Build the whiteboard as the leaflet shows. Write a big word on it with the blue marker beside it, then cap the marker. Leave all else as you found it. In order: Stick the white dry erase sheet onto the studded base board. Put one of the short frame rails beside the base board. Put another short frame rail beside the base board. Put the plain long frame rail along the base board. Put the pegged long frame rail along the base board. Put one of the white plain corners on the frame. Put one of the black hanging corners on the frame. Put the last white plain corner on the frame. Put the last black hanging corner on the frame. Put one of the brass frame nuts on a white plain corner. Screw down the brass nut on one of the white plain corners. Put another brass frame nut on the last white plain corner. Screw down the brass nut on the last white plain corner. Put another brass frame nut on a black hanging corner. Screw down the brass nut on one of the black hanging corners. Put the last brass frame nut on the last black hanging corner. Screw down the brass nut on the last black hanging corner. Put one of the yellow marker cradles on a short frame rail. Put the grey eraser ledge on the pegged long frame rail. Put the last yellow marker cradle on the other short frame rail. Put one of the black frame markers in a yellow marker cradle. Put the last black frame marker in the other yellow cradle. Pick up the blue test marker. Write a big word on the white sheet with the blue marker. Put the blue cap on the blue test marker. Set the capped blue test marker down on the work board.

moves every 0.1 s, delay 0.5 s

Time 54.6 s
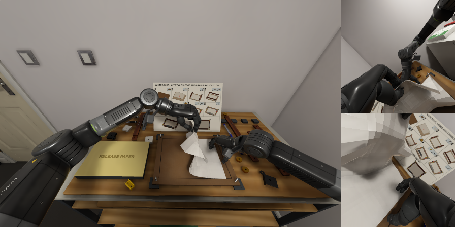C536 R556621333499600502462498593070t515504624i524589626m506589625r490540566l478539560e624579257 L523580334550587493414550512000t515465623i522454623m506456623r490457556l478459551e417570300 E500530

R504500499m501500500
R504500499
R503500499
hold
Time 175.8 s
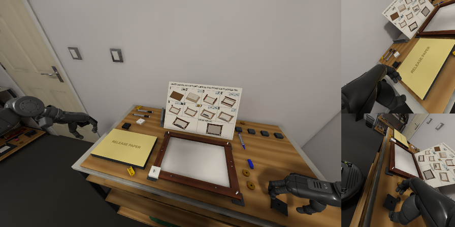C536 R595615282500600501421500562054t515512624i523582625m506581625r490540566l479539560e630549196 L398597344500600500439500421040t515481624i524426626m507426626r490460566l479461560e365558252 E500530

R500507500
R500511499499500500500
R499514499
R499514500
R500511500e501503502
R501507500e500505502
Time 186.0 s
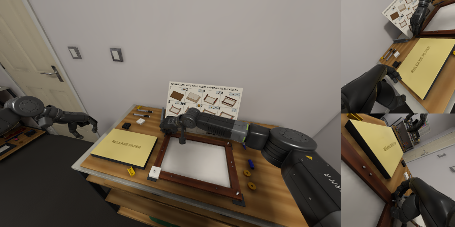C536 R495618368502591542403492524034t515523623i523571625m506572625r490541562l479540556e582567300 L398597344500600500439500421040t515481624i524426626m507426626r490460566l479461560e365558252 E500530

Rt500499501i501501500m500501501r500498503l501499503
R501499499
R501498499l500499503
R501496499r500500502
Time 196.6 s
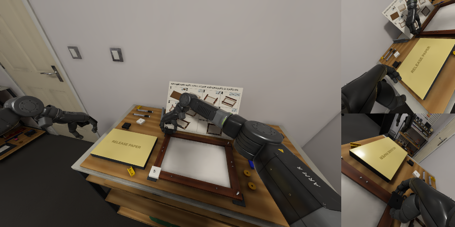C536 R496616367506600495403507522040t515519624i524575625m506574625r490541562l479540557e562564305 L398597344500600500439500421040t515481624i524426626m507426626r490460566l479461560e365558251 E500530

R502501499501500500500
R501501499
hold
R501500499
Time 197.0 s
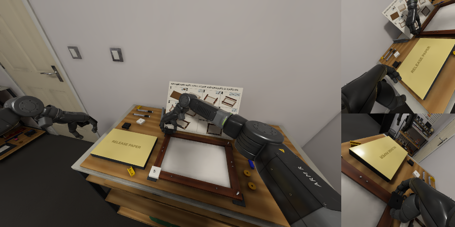C536 R495616368507600497403507522040t514519625i524574625m506574625r490541562l479540556e563564304 L398597344500600500439500421040t515481624i524426626m507426626r490460566l479461560e365558251 E500530

hold
hold
R501499499500501500500
R501499499500501499500t501505499m500498500
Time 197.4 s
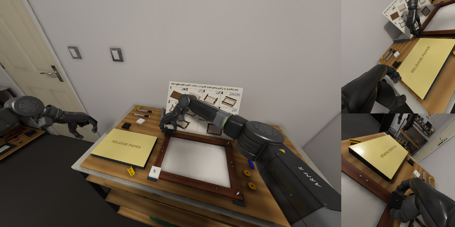C536 R495617368507600499403508522040t514519625i524574625m506574625r490541562l479540556e563565304 L398597344500600500439500421040t515481624i524426626m507426626r490460566l479461560e365558251 E500530

R501500499501501499500
R500501499501502499500
R501502499
R500502499
R500502499500500500500
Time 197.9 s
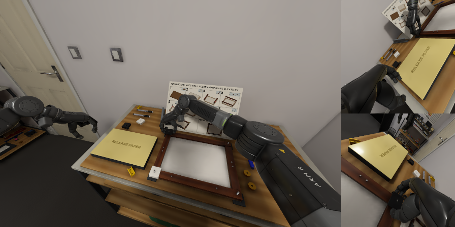C536 R495617368508600499403508522040t514519625i524574625m506574625r490541562l479540556e563565304 L398597344500600500439500421040t515481624i524426626m507426626r490460566l479461560e365558251 E500530

Re497497501
hold
hold
hold
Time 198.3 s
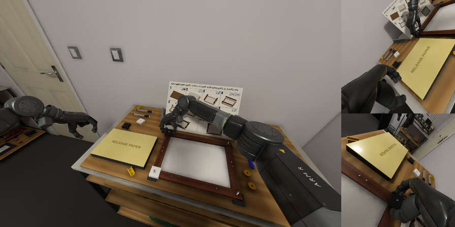C536 R495618368509600499403509524040t515519624i524574625m506574626r490541562l479540556e563565304 L398597344500600500439500421040t515481624i524426626m507426626r490460566l479461560e365558251 E500530

Rt501503499
Rt500501500i500499500m500499500
Rt500499500i500501500m500501500
Rt500499500i500502500m500502500
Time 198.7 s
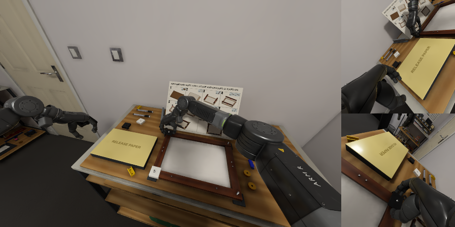C536 R495619368509600499403509524040t515519624i524574625m506574626r490541562l479540556e563564304 L398597344500600500439500421040t515481624i524426626m507426626r490460566l479461560e365558251 E500530

Rt500498500i500503500m500503500
Rt500498500i500503500m500503500
Rt500496500i500504500m500505500r500500501l500500501
Ri500502500m500503500r500500502l500500502
Rt500498500r500499503l500499503
Rr500500502
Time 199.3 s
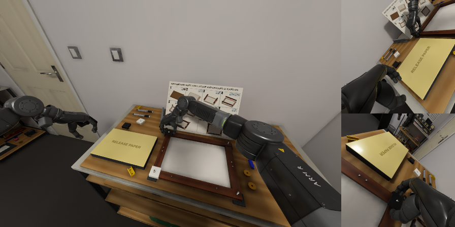C536 R495619368509600499403509524042t515518624i524575625m506575626r490541562l479540556e563564304 L398597344500600500439500421040t515481624i524426626m507426626r490460566l479461560e365558251 E500530

R501498499i500501500r500500502
R501493499l500500501
R501485499r500500501
R501473499
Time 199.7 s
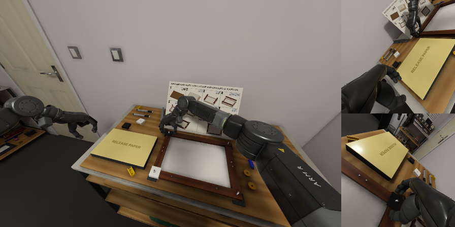C536 R495619368509600499403509524050t515514624i524579625m507580626r490541563l479540557e563564304 L398597344500600500439500421040t515481624i524426626m507426626r490460566l479461560e365558251 E500530

R501464499
R501464499
R501471499
R501485499
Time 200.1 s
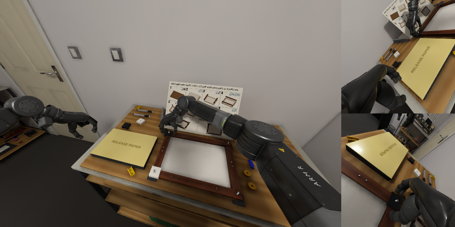C536 R495617368509600499403509524051t515514624i524580625m507580626r490540565l478539559e563563305 L398597344500600500439500421040t515481624i524426626m507426626r490460566l479461560e365558251 E500530

R501494499
hold
hold
hold
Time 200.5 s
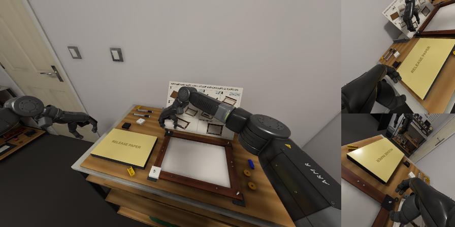C536 R495605368509600499403509524051t515514624i524580625m507580626r490540566l478539559e564558305 L398597344500600500439500421040t515481624i524426626m507426626r490460566l479461560e365558251 E500530

B500501497
B500504489
B499508477
B499512466
B499516455
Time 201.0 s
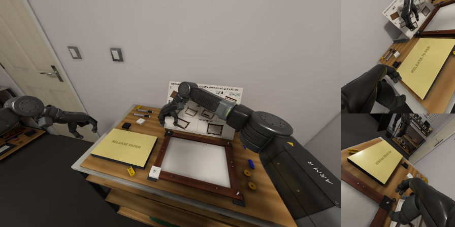C536 R495602368509600499403509524051t515514624i524580625m507580626r490540566l478539559e563556305 L398597344500600500439500421040t515481624i524426626m507426626r490460566l479461560e365558251 E500530

B499519446
R501499499 B499521437
B499523431
B499526426
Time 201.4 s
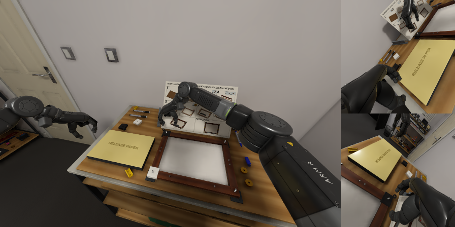C536 R495602368509600499403509524051t515514624i524580625m507580626r490540566l478539559e563556305 L398597344500600500439500421040t515481624i524426626m507426626r490460566l479461560e365558251 E500530

B499526425
B499527423
B499526424
B499524429
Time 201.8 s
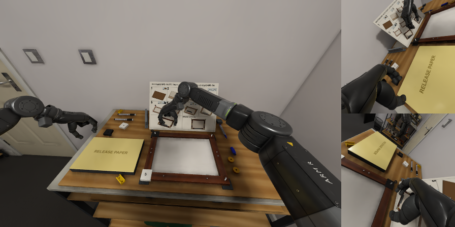C536 R495602368509600499403509524051t515514624i524580625m507580626r490540566l478539559e562556307 L398597344500600500439500421040t515481624i524426626m507426626r490460566l479461560e365558248 E500530

B499523434
B499521440
B499518449
B499514460
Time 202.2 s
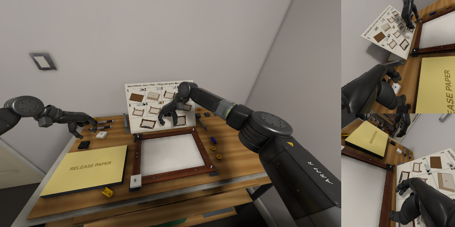C536 R495602368509600499403509524051t515514624i524580625m507580626r490540566l478539559e562556307 L398597344500600500439500421040t515481624i524426626m507426626r490460566l479461560e366558248 E500530

B499510470
B500506482
hold
hold
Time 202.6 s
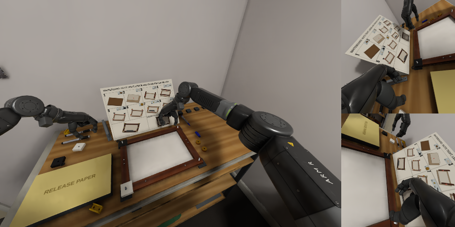C536 R496602368509600499403509524051t515514624i524580625m507580626r490540566l478539559e563556306 L398597344500600500439500421040t515481624i524426626m507426626r490460566l479461560e366558249 E500530

hold
hold
hold
hold
